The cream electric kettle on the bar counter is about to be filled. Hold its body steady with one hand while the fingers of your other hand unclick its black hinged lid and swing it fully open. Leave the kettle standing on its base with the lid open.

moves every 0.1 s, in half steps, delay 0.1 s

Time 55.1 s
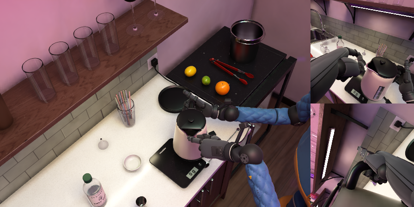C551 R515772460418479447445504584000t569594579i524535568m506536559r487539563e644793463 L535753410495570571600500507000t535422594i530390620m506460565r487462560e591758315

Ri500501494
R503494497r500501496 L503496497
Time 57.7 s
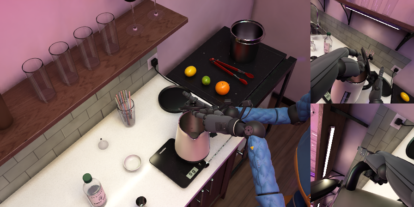C551 R515772459418479447445504583000t569595579i524533567m506535558r487538561e644793463 L539746440489552585599499513000t535422594i529395622m506460565r487462560e584744329

Rr500501496 L506482527510502501500i500495498e493472515
L506486521507500501500e492472512
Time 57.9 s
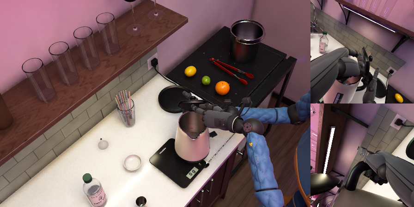C551 R515772459418479447445504583000t569595579i524533567m506535558r487538561e644792463 L539744443490548587599499512000t535422594i529394622m506460565r487462560e583741331

L505488515e495478509
L505488494e491474492
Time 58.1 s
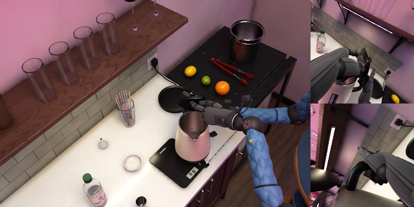C551 R515772459418479447445504584000t569595579i524533567m506535558r487538561e644792463 L540743446490546588599499512000t535422594i530390620m506460565r487462560e583738332

L502486467497500500500e485462466
L498484438493500499500e485464444
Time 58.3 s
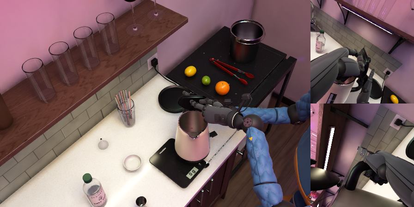C551 R515772459418479447445504583000t569595579i524533567m506535558r487538561e644792463 L540742445490547588599499512000t535422594i530390620m506460565r487462560e581734328

L496482419490500499500e488472431
L497482412490502499500e493478423
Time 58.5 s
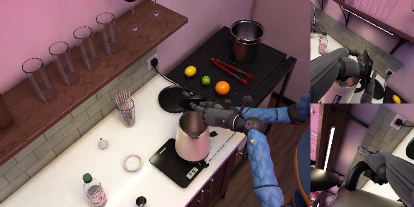C551 R515772459418479447445504583000t569595579i524533567m506535558r487538561e644792463 L539741437490549586599499512000t535422594i530390620m506460565r487462560e580731321

L498484411490502499500e497478421
L498486414491500498500e502478425
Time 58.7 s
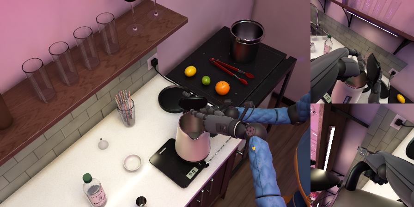C551 R515772459418479447445504584000t569595579i524533567m506535558r487538561e644793463 L539739428490552585599499512000t535422594i530390620m506460565r487462560e580729312

L499490422493500499500e506484431
L499492446494502500500
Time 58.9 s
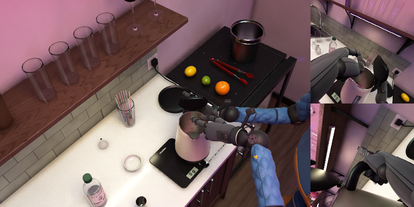C551 R515772459418479447445504583000t569595579i524533567m506535558r487538561e644792463 L538738418490555583599499512000t535422594i530390620m506460565r487462560e580727304

L503494476
hold
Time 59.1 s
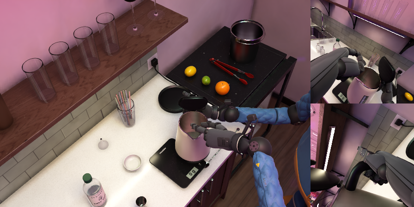C551 R515772459418479447445504583000t569595579i524533567m506535558r487538561e644792463 L538738414491556582599499511000t535422594i530390620m506460565r487462560e581726302

hold
hold
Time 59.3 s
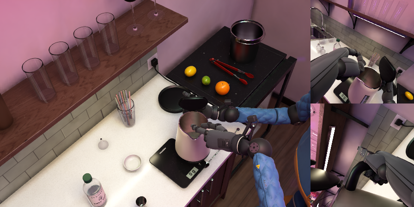C551 R515772459418479447445504584000t569595579i524533567m506535558r487538561e644792463 L538738414491556582599499511000t535422594i530390620m506460565r487462560e581726302

L503498497
hold
L505496494
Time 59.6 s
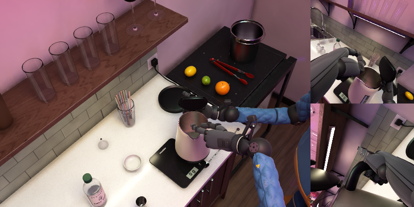C551 R515772459418479447445504584000t569595579i524533567m506535558r487538561e644792463 L538738414491557582599499511000t535422594i530390620m506460565r487462560e581726302

hold
hold
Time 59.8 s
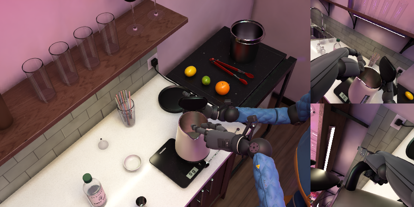C551 R515772459418479447445504584000t569595579i524533567m506535558r487538561e644792463 L538738413491557582599499511000t535422594i530390620m506460565r487462560e581726301

hold
R507494514497504497500 L511498478
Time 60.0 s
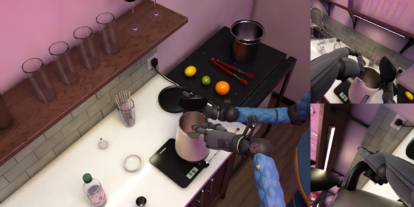C551 R515772459418479447445504584000t569595579i524533567m506535558r487538561e644792463 L538738413491557582599499511000t535422594i530390620m506460565r487462560e581726301

R514494533497510497500 L518500458
R518494547496514499500 L522502445
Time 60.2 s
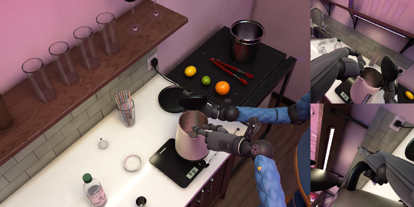C551 R516772463416479450448504585000t569595579i524533567m506535558r487538561e645792464 L540738409491557582599499511000t535422594i530390620m506460565r487462560e582727297

R519494554496516499500 L523504443e517502446
R523494568497520497500 L522504445e519498448
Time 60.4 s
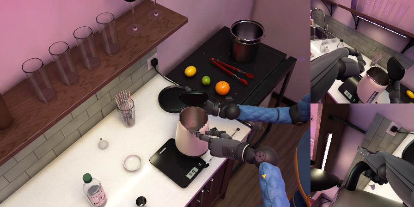C551 R518772469413479455453504588000t569595579i524533567m506535558r487538561e647793463 L542739403491556582599499511000t535422594i530390620m506460565r487462560e584728291

R525494578497524497500 L521502452
R529496586496526499500e499508467 L517502459
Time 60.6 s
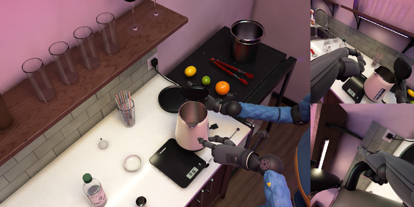C551 R520771478409480463461504592000t569595579i524533567m506535558r487538561e648793463 L544739398491556582599499511000t535422594i530390620m506460565r487462560e586728286

R531496593496526499500e495508464 L515502465
R531496593496528499500e492502482 L513502469
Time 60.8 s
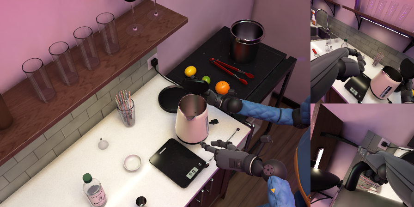C551 R523772489406479472471504595000t569595579i524533567m506535558r487538561e648794457 L545740394491556582599499511000t535422594i530390620m506460565r487462560e588728282

R529494594497528500500e487500491 L511500475
R528496596496528502500e478500489
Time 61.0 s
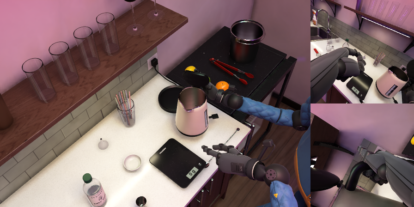C551 R526772500404479482481503598000t569595579i524533567m506535558r487538561e647794456 L546740391491556582599499511000t535422594i530390620m506460565r487462560e590728280

R527494595494530500500e469498489 L504496495
R521496592496530499500e458496485
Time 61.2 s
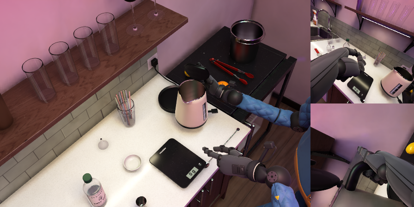C551 R529772511403479492491504600000t569595579i524533567m506535558r487538561e644794454 L546740391491556582599499511000t535422594i530390620m506460565r487462560e590728279

R515496587496528499500e440490477
R506498582496528502500e415482464
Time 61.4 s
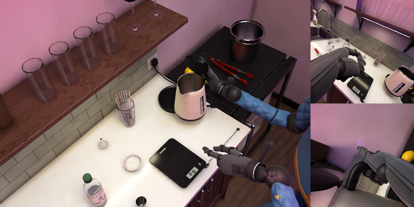C551 R531773522402479502502504600000t569595579i524533567m506535558r487538561e638793451 L546740391491557582599499511000t535422594i530390620m506460565r487462560e590728279

R497498574496528502500e386470451
R483504562496526499500e364448446
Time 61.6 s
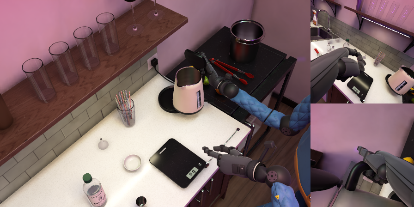C551 R530773531403478512512503599000t569595579i524533567m506535558r487538561e628791447 L546740391491557582599499511000t535422594i530390620m506460565r487462560e590728279

R473506553496524499500e349426451
R461516551494526498500e336404461
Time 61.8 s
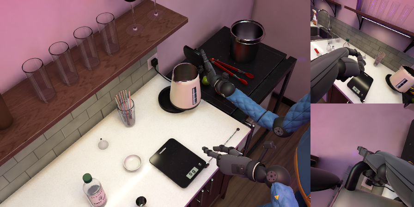C551 R530773536405478520520501598000t569595579i524533567m506535557r487538560e619787444 L546740391491557582599499511000t535422594i530390620m506460565r487462560e590728279

R445524539491522498500e347396484
R450526518492514501500e406424508
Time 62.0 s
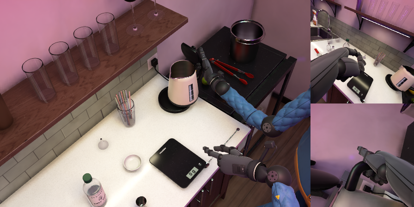C551 R524777542406479528528502596000t569595579i524533567m506535557r487538561e602776441 L546740391491557582599499511000t535422594i530390620m506460565r487462560e590728279

R477518514494512500500r500501496e455460522
R498514509e479484519 L508496497
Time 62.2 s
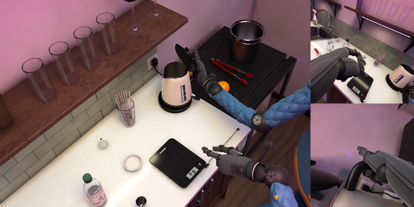C551 R521780543408479532532503595000t569595579i524533567m506535557r487538560e598772443 L546740391491557582599499511000t535422594i530390620m506460565r487462560e590728279

R502510501e488494514
R503504497
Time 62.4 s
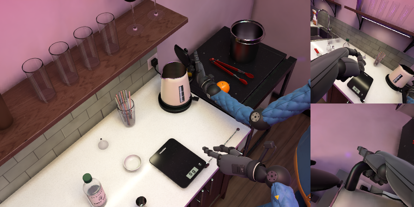C551 R521782544408479533533503594000t569595579i524533567m506535557r487538560e597771445 L547740391491557582599499511000t535422594i530390620m506460565r487462560e590728279

R500496497
hold
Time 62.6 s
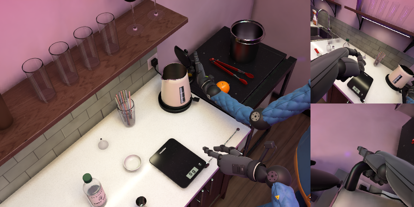C551 R521783544408480533533503594000t569595579i524533567m506535557r487537560e597771445 L546740391491557582599499511000t535422594i530390620m506460565r487462560e590728279

R501492498495500503500
hold
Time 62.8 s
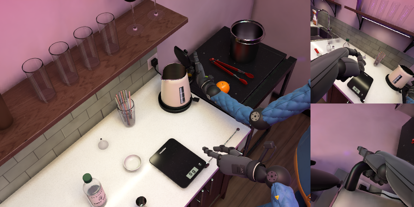C551 R521783544408479533533503594000t569595579i524533567m506535557r487537560e597771445 L546740391491557582599499511000t535422594i530390620m506460565r487462560e590728279

R503492497
R503492497495500503500
hold
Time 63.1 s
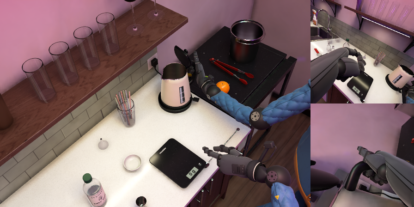C551 R521783544408479533533504594000t569595579i524533567m506535557r487537560e597771445 L546740391491557582599499511000t535422594i530390620m506460565r487462560e590728279

R503490497 L505496497
hold
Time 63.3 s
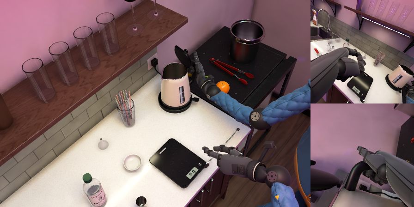C551 R521783544408479533533504594000t569595579i524533567m506535557r487537560e597771445 L546740391491557582599499511000t535422594i530390620m506460565r487462560e590728279

R503492497497500503500
hold
